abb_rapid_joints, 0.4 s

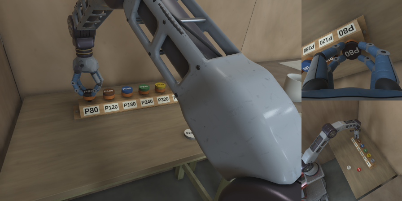R joints -13 53 66 0 62 -54, 961 161 89, 0 1 -100, 39 92 0, 30, tips 19 -23 146, 18 23 146, -18 23 145, -18 -23 145. Torso joints 439. Camera 223 207 465, 79 -35 -50, -38 -92 6
MoveAbsJ [-12.9,52.7,65.6,0.4,61.9,-54.4], vmax, fine, tool0;
g_MoveTo 30.2;
Set_thumb [19.0,-22.8,145.8];
Set_index [18.4,23.4,145.6];
Set_middle [-18.4,22.8,145.5];
Set_ring [-18.4,-23.0,145.3];
Set_torso [439.2];

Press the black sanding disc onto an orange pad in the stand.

MoveAbsJ [-12.9,53.2,65.8,0.4,61.2,-54.4], vmax, fine, tool0;
g_MoveTo 16.9;
Set_thumb [19.0,-20.9,144.8];
Set_index [18.9,19.9,145.2];
Set_middle [-17.9,19.3,145.0];
Set_ring [-17.9,-19.6,144.8];
